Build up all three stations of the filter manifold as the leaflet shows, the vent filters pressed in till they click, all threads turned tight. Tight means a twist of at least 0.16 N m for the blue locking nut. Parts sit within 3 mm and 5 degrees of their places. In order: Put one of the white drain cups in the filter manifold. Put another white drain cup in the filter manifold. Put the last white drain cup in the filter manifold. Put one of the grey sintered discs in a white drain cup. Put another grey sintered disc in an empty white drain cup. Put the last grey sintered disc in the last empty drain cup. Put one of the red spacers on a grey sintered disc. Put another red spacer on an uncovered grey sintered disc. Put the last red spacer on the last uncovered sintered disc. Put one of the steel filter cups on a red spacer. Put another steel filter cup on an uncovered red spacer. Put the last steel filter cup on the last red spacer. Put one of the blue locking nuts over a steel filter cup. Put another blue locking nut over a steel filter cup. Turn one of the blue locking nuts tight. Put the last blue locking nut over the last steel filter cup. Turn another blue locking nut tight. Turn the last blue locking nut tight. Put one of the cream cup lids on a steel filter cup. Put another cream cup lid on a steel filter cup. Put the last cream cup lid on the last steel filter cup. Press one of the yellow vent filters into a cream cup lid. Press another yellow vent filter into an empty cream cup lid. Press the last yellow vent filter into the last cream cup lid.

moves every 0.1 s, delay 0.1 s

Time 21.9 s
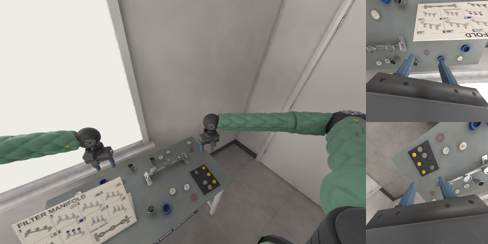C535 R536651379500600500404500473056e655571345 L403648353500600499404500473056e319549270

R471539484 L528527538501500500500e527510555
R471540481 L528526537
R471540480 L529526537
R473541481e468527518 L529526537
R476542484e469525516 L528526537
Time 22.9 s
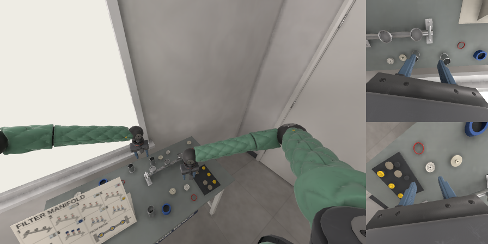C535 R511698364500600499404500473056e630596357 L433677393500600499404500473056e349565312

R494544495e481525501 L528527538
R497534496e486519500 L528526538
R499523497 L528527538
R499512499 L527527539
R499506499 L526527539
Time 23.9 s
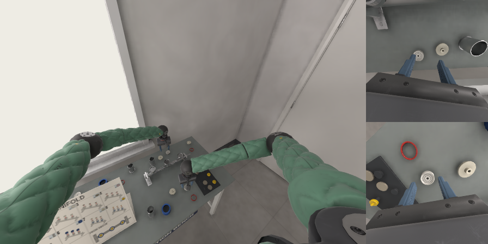C535 R509719362500600500404500473056e622608356 L464711438500600499404500473056e407597339

L508520513
L501512505
L499505500
hold
L500499498
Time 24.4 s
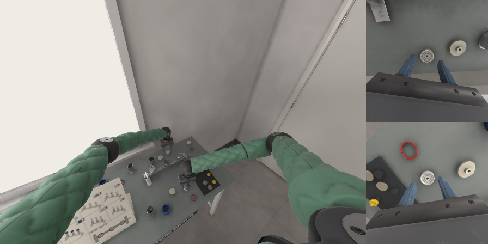C535 R508718362500600500404500473056e621608356 L467718442500600500404500473056e416603339

hold
hold
L499498499
hold
hold
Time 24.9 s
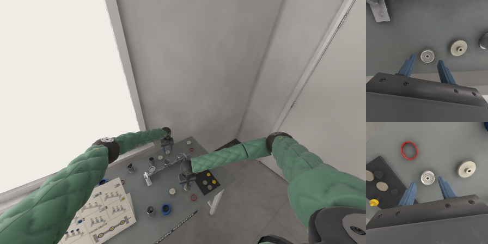C535 R508719362500600500404500473056e621608356 L467718442500600500404500473056e417603339

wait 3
R499498498
hold
R499498498
hold
hold
L499502498
L499506498
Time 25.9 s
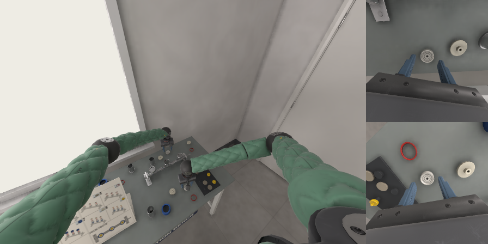C535 R508718362500600500404500473056e621608356 L467718442500600500404500473056e417603339

L500510497
L499511498
L499508498
L499504498500501500460
L500500498500501499460
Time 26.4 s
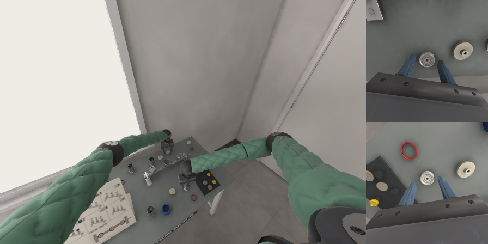C535 R508718362500600500404500473056e621608356 L466724442500600500404500473056e420607339

L499498498501501500460
L498497498501501500490
L499497498500500500490
L500497498500500500490
hold
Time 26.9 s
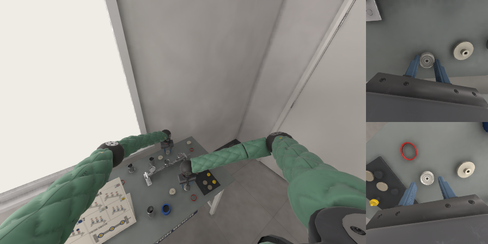C535 R508718362500600500404500473056e621608356 L467724442501600500403501474037e421608338

hold
hold
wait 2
L499491497
L498484494
L493477484
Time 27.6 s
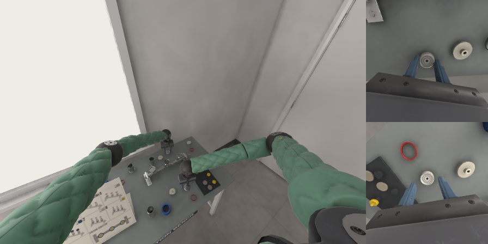C535 R508718362500600500404500473056e621608356 L467722441500600500403501475037e419607338

L487473471
L484472462
L483474457
L482475455e459478491
L483476455499499500500e463481489
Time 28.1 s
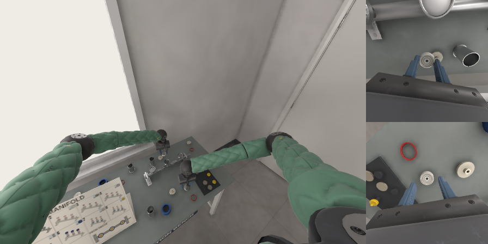C535 R509718362500600500404500473056e622608356 L460710424500600501403501475037e393594336

L484476456e464484486
L483477455e465485485
L482477455
L482477455
L483481457
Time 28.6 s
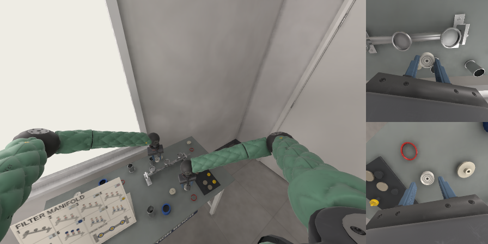C535 R509718362500600500404500473056e622608356 L450696398500600501404501474037e366578325

L485488462
L489495472
L494501482
L497504491
L498504496
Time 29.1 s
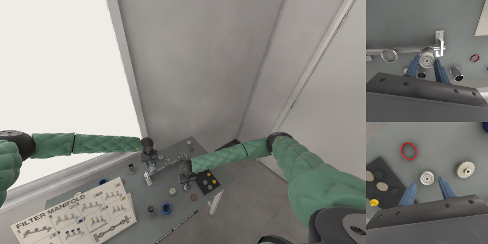C535 R509718363500600500404500473056e622608357 L445694386500600500404500474037e357576319

hold
hold
hold
hold
hold
hold
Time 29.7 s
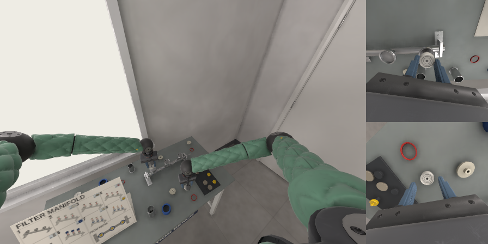C535 R509718362500600500404500473056e622608356 L445695385500600500404500474037e357576319

hold
L500499499
hold
L500498499
L500498499
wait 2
R499502499 L500504499
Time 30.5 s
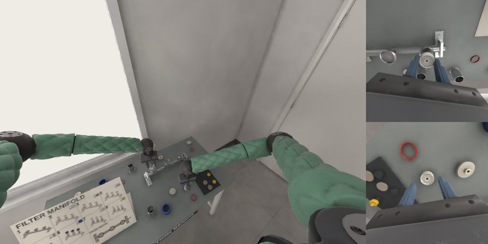C535 R509718362500600500404500473056e622608356 L445695385500600500404500474037e357576319

R499507499 L500509498
R499510499 L500511498
R500511499 L500511499
R500509498 L500510499
R500505498500500500460 L499509498
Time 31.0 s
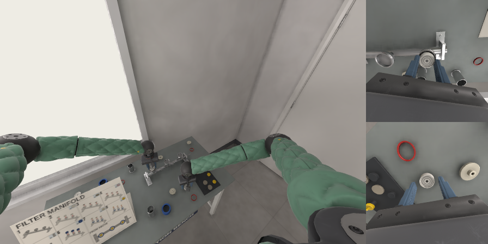C535 R509723362500600500404500473056e621610356 L446701385500600500404500474037e359579319

R500501499500501500460 L499509498e508508504
R500500500500501500460 L499513498
R499499500500501500460 L499515498
R499500500500500500490 L499517498
R499500500500500500490 L499515498
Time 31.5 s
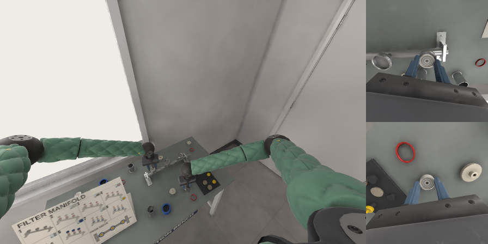C535 R509725363500600500403500474037e620612357 L445704387500600501404500474037e360582321

R499500500500500500490
L499509498
L499504498
L499499498
L499496498
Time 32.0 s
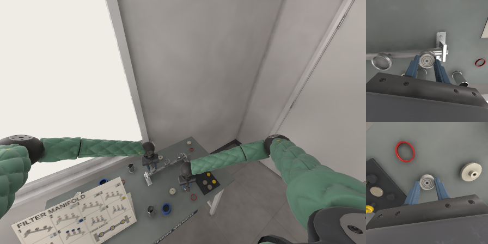C535 R508724363500600500403500474037e620612356 L445704386500600500404500474037e360581321

L499495498
hold
hold
hold
hold
R500492500 L499496498500500500513
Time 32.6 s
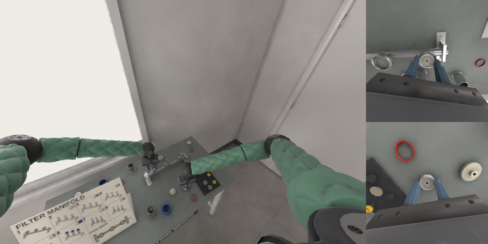C535 R509724362500600500403500474037e621611355 L446704385500600500404500474037e360581319

R499484504e497492506
R495475517e494487510
R492470530e491485512 L499494498
R490470540e487484514 L498489498
R489472545e485486514 L495483498500499500517
